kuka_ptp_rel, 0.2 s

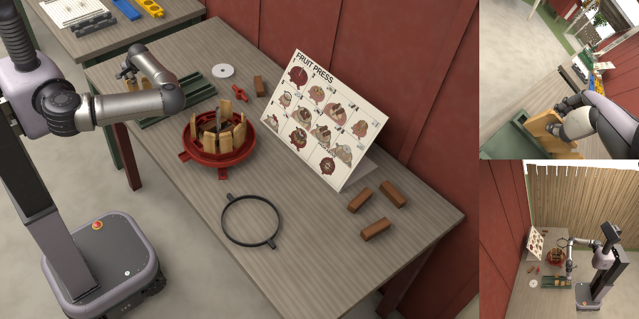R joints 85 25 83 110 -95 -46 -4, 373 134 134, 0 0 -100, 1 100 0, 11, tips 12 27 104, 20 50 106, 5 51 105, -8 35 48. Torso joints 824. Base. Camera -82 -1151 1245, 38 52 -77, 81 -59 0

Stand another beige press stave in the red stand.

PTP_REL {A1 2.22, A2 5.02, A3 2.69, A4 0.82, A5 5.12, A6 -2.73, A7 -3.42}
GRIP(0.0)
SET_ring({ring_x 0.0, ring_y 1.0, ring_z -0.8})
